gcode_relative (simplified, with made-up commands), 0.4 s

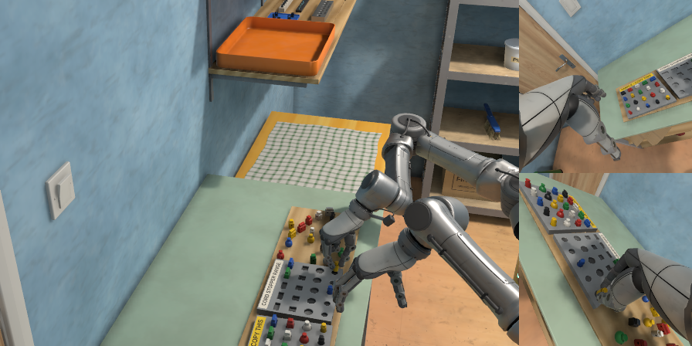R 574 -153 58, 0 1 -100, 96 29 0, 2, tips 16 36 134, 17 61 135, 7 47 69, -11 45 61. L 549 246 279, 0 0 -100, -100 0 0, 104, tips 9 10 133, 25 -112 135, 6 -113 135, -11 -113 131. Base. Camera 751 1284 1164, 2 -86 -50, -100 -2 1

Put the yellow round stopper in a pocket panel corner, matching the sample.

T1 G91 G1 X0.6 Y0.5 Z-2.2 A-0.2 B1.1 C0.0 S0.2
T1 M100 (thumb) 0.0 1.0 -0.1
T1 M100 (ring) 0.0 1.2 -1.2
